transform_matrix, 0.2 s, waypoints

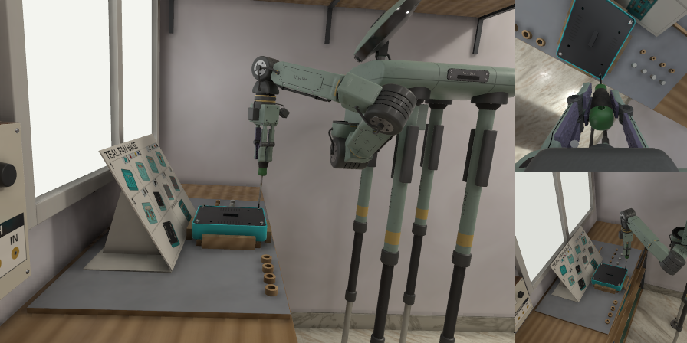R 535 132 1003, 1 1 -100, 48 -88 0, 31. Base. Camera 600 1152 1144, -5 -98 -19, -100 4 6
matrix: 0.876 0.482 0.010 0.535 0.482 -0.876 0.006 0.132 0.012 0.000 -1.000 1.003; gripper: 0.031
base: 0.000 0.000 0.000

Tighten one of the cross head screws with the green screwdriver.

matrix: 0.525 0.851 0.009 0.535 0.851 -0.525 0.002 0.133 0.007 0.007 -1.000 1.003; gripper: 0.023
